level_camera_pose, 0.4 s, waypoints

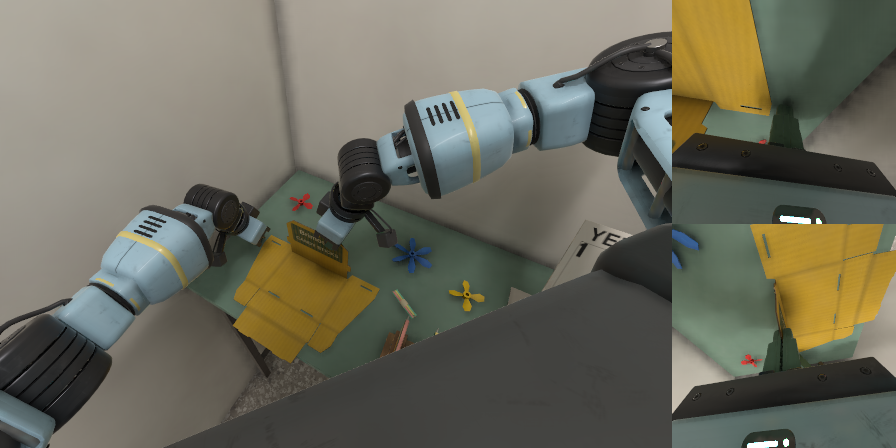R -8 482 366, -22 96 14, -50 1 -86, 1. L -188 582 459, 15 91 40, -87 -7 49, 0. Base. Head -21 50. Camera 597, 0 76 65, 100 0 0
R498620341478596514450501414001 L453645365515591540413493549000 B500500500 E500500

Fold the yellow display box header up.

R498621342477597513450500414000 L454646364514590540412493547000
